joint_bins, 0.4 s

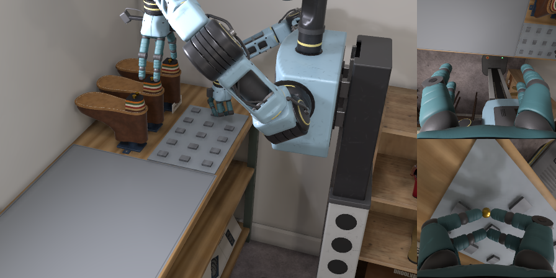R joints 34 82 -65 102 -105 62 75, 378 -433 22, 1 0 -100, -60 80 -1, 10, tips 19 -13 109, 19 13 109, -19 8 108, -19 -7 108. L joints 149 33 -116 94 -42 99 -37, 403 138 485, 0 0 -100, 0 -100 0, 112, tips 19 66 131, 19 -66 131, -19 -66 131, -19 66 131. Torso joints 714. Base. Camera -43 1357 1088, 21 -82 -54, -97 -26 2

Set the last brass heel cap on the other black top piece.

155 121 150 152 135 180 122 21 128 128 128 128 128 128 128 128 128 128 128 128 128 128 128 128 128 128 128 255 128 128 128 128 128 128 128 128 128 128 128 128 128 128 128 128
